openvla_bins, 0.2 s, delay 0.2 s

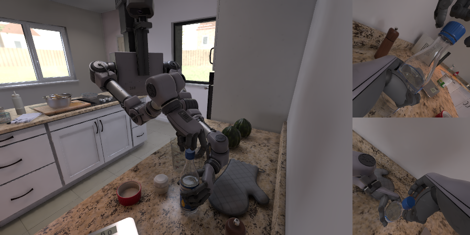R 45 106 515, 0 94 34, 84 18 -51, 42, tips 15 18 124, 23 75 125, 5 75 125, -11 40 66, -27 38 60. L 23 249 558, -93 35 -10, -22 -33 92, 40, tips 15 -16 123, 23 -71 124, 5 -72 125, -14 -80 121, -36 -84 109. Base. Camera 1467, 0 -94 -33

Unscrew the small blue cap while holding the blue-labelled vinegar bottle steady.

128 128 128 128 128 128 108 128 129 128 128 128 128 128 128 128 128 128 128 128 128 128 128 128 128 128 128 128 67 128 128 128 128 128 128 128 128 128 128 128 128 128 128 128 128 128 128
